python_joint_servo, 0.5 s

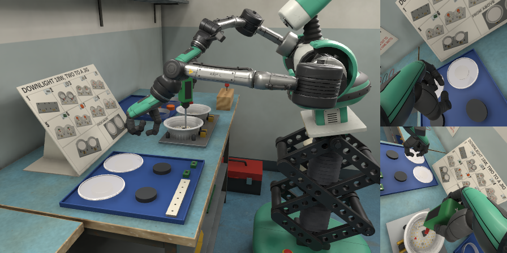R joints 133 1 -102 79 97 -53 42, 523 199 995, 0 4 -100, 76 65 2, 36, tips 15 22 124, 21 72 125, 4 73 126, -12 62 120, -27 68 109. L joints 135 82 -119 94 80 -58 25, 575 477 904, -1 0 -100, -98 -18 1, 4, tips 17 -33 106, 18 -61 108, 7 -43 74, -10 -40 66, -21 -39 60. Torso joints 157. Base. Camera 263 1178 1229, 22 -91 -36, -97 -24 0
right.servo_j([2.316, 0.011, -1.785, 1.377, 1.699, -0.931, 0.741])
right.gripper.move(0.036)
right.move_thumb(0.015, 0.022, 0.124)
right.move_index(0.021, 0.072, 0.125)
right.move_middle(0.004, 0.073, 0.126)
right.move_ring(-0.012, 0.062, 0.120)
right.move_little(-0.027, 0.068, 0.109)
left.servo_j([2.356, 1.431, -2.074, 1.638, 1.389, -1.009, 0.440])
left.gripper.move(0.004)
left.move_thumb(0.017, -0.033, 0.106)
left.move_index(0.018, -0.061, 0.108)
left.move_middle(0.007, -0.043, 0.074)
left.move_ring(-0.010, -0.040, 0.066)
left.move_little(-0.021, -0.039, 0.060)
torso.move(0.157)
base.move(0.000, 0.000, 0.000)

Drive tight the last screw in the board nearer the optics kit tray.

right.servo_j([2.314, 0.017, -1.791, 1.396, 1.687, -0.924, 0.757])
right.gripper.move(0.020)
right.move_thumb(0.020, 0.066, 0.104)
right.move_index(0.020, 0.043, 0.115)
right.move_middle(0.005, 0.056, 0.120)
right.move_ring(-0.011, 0.062, 0.120)
right.move_little(-0.027, 0.067, 0.109)
left.servo_j([2.356, 1.432, -2.073, 1.640, 1.388, -1.010, 0.441])
